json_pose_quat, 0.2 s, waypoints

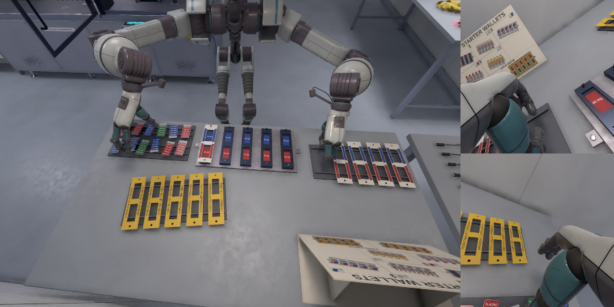R 851 -347 161, 0 0 -100, 87 -50 0, 119, tips 21 -14 152, 30 130 154, 6 130 155. L 860 349 71, 6 -1 -100, -99 9 -6, 13, tips 24 -34 134, 26 -82 135, 8 -54 93. Base. Camera 1346 13 761, -57 -3 -82, -2 100 -3
{"right": {"position": [0.851, -0.347, 0.161], "rotation": [0.000, 0.865, 0.501, -0.002], "gripper": 0.119, "thumb": [0.021, -0.014, 0.152], "index": [0.030, 0.130, 0.154], "middle": [0.006, 0.130, 0.155]}, "left": {"position": [0.860, 0.349, 0.071], "rotation": [0.019, -0.675, 0.737, -0.023], "gripper": 0.013, "thumb": [0.024, -0.034, 0.134], "index": [0.026, -0.082, 0.135], "middle": [0.008, -0.054, 0.093]}, "base": [0.000, 0.000, 0.000]}

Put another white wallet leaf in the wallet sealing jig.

{"right": {"position": [0.851, -0.347, 0.160]}, "left": {"position": [0.869, 0.411, 0.068], "rotation": [0.020, -0.676, 0.736, -0.023], "gripper": 0.014, "middle": [0.008, -0.054, 0.092]}}
